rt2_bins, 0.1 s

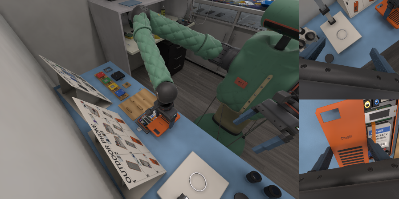R 633 -177 886, 0 0 -100, 4 -100 0, 83. L 553 114 1067, 62 -27 -73, -65 -70 -29, 110. Base. Camera 914 77 1483, -40 -52 -75, -77 64 -4

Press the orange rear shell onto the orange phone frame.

0 129 120 128 128 128 128 76 128 128 128 128 128 128 0 128 128 128
